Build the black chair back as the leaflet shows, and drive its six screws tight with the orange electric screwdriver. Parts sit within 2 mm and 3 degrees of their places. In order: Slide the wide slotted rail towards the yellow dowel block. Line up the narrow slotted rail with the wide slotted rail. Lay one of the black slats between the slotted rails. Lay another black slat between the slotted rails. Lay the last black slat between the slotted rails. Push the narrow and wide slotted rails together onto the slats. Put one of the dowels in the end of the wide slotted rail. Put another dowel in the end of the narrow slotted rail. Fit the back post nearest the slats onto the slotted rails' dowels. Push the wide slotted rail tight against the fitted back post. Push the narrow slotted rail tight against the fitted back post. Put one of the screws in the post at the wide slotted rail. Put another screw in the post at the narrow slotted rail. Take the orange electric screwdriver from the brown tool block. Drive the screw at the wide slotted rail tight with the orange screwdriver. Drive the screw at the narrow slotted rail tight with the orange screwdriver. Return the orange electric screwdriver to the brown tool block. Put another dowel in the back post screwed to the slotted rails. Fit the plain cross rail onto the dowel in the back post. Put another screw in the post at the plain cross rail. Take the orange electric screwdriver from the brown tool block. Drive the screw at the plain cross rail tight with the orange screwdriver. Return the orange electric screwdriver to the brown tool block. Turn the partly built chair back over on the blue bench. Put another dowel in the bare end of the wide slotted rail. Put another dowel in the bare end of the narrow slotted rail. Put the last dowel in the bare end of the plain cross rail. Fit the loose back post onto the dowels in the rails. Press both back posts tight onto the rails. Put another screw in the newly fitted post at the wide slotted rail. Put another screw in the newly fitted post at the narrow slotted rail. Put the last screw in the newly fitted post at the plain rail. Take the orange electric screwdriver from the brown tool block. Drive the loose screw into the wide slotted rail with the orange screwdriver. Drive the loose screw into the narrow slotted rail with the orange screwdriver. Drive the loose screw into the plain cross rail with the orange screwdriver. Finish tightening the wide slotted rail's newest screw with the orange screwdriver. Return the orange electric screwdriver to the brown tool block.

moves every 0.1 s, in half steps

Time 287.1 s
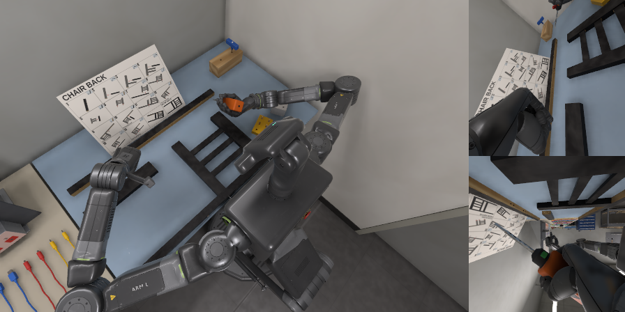C565 R501676397419443508455553428000t516538621i522557623m506543619r487554622l473560608e627666406 L424694331474597504483500401000t521456580i518453624m506457575r490460566l477461560e426663229

R501500470507492502500
R499498487t499530486m499497498
hold
R500496500501500497500
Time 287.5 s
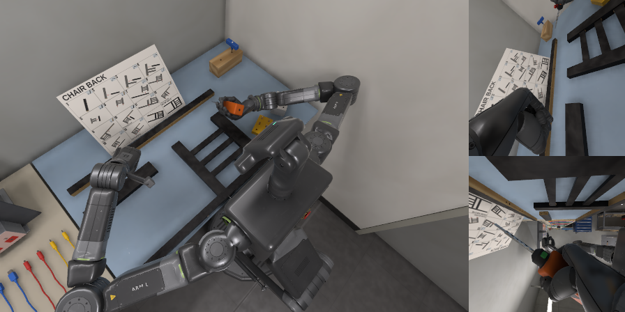C565 R501676394419442505456554428000t516538621i522557623m504542618r487554622l473560608e626666406 L424694331474597504483500401000t521456580i518453624m506457575r490460566l477461560e426663229

Rm501497498l501495499
hold
R501498497
hold
B499500498
B494499492
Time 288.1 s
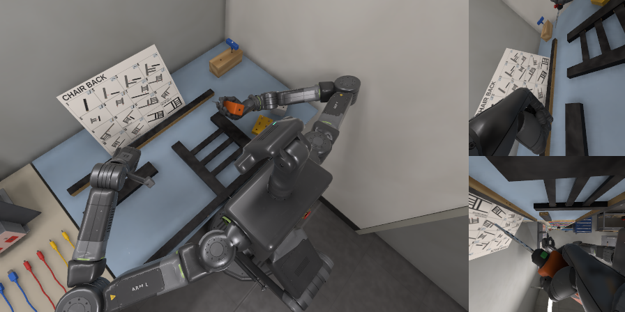C565 R501676395418442505457555429000t516538621i522557623m504542618r487554622l473560608e627666406 L424694331474597504483500401000t521456580i518453624m506457575r490460566l477461560e426663229

Rt499530486m501496497 B487498481
B479496469
B471495457
B464495448
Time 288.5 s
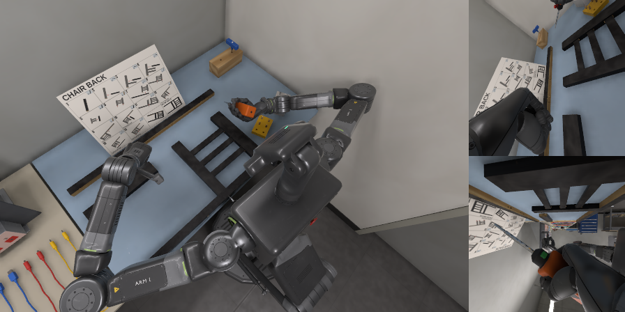C565 R517676393419442512451555433000t516538621i522557623m505542617r487554622l473560608e643666394 L435694337475597507475500403000t521456580i518453624m506457575r490460566l477461560e428663235

B458495439
B453494432
B450494427
B447494423
